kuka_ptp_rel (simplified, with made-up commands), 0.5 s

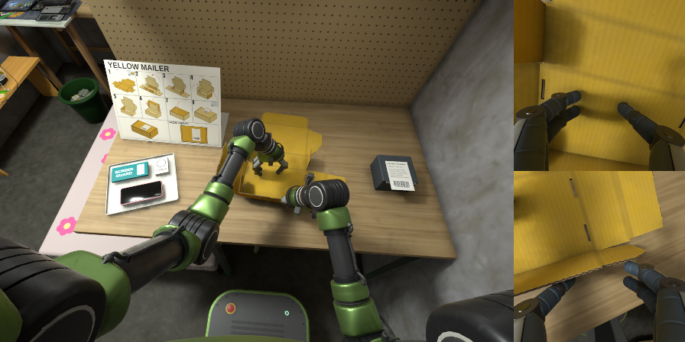R joints -14 -11 120 22 -83 119, 429 -121 56, 16 -19 -97, -30 -95 14, 66, tips 0 -42 146, 12 41 147, -12 40 147. L joints -17 24 71 37 -81 108, 589 -6 20, 1 1 -100, 4 -100 -1, 50, tips 0 34 146, 12 -33 147, -12 -33 147. Torso joints 639. Base. Camera 96 5 829, 52 4 -86, 7 -100 0

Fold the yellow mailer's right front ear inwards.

R: PTP_REL {A1 6.04, A2 0.78, A3 -1.78, A4 7.41, A5 -5.47, A6 -23.77}
R: GRIP(66.2)
L: SET_thumb({thumb_x 0.0, thumb_y 0.1, thumb_z 1.0})
L: SET_index({index_x 0.0, index_y -0.1, index_z -1.2})
